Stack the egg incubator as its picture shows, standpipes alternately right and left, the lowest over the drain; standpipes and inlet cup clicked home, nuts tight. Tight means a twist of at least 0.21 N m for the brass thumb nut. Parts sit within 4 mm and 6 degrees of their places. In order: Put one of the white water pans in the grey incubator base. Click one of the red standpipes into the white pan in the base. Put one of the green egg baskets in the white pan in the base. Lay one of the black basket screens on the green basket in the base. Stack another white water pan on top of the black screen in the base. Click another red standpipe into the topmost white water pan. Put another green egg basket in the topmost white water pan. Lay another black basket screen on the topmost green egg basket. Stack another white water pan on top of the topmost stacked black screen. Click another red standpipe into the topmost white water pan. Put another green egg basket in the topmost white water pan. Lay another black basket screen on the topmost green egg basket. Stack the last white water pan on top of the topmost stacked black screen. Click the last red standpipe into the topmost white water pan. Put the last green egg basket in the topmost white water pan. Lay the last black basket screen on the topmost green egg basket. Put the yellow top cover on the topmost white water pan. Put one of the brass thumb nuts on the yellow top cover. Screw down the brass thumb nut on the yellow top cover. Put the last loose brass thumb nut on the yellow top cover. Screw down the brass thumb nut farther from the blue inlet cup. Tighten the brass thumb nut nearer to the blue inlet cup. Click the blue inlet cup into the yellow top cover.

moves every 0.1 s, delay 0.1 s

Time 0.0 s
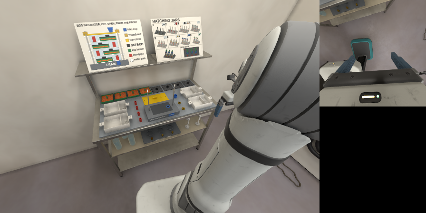C543 R589608350501600500598499518110e541518278 E490543

hold
B502500495
B507500483
B513500463
R501501501 B519499443
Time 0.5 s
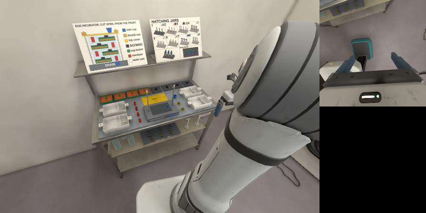C543 R589608351501600500598499518110e541518278 E490543

B524499425
R501500500 B527498412
R501500501 B528498404
B526498402
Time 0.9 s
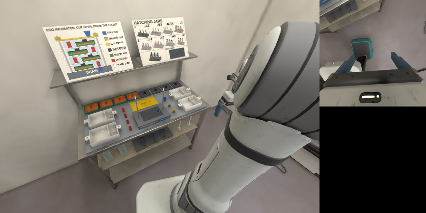C543 R589608350501600500598499518110e541518277 E490543

B524497410
B519496425
B511496445
R499499498 B505495469
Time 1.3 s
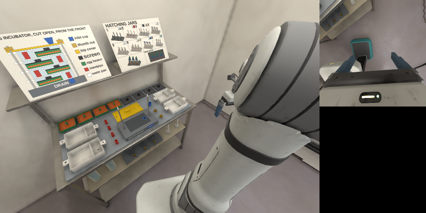C543 R590608350501600500598499518110e541518277 E490543

R499499498 B508493490
R499500501 B518493499
B530494511
B539496525
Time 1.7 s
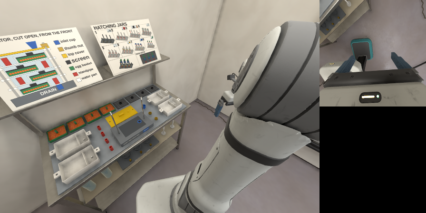C543 R589608351501600500598499518110e541518278 E490543

B545497533
B548499539
B548500543
R499500501 B545500541
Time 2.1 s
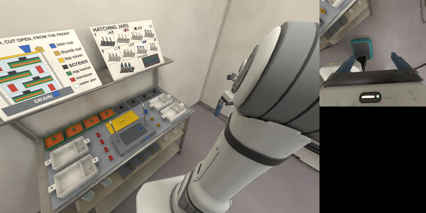C543 R589608350501600500598499518110e541518277 E490543

B538501538
R500500499 B528501534
B516502528
B507503524
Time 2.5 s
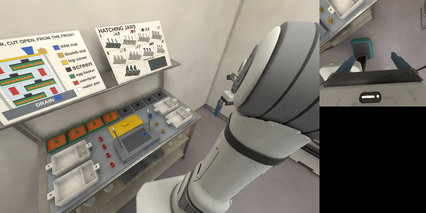C543 R589608350501600500598499518110e541518277 E490543

B504503528
B505504541
B507504558
R499500501 B508504575
